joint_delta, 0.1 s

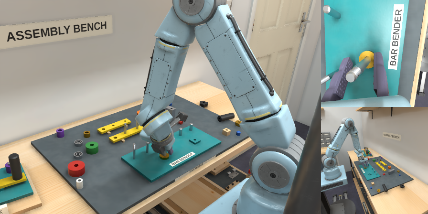R joints -13 32 7 139 -86 43 -25, 405 8 57, 14 -51 -85, -97 -25 -1, 38. Torso joints 496. Base. Camera -161 614 622, 64 -63 -44, -68 -73 5

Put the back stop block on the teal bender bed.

R512446513497564523407500 B500500500
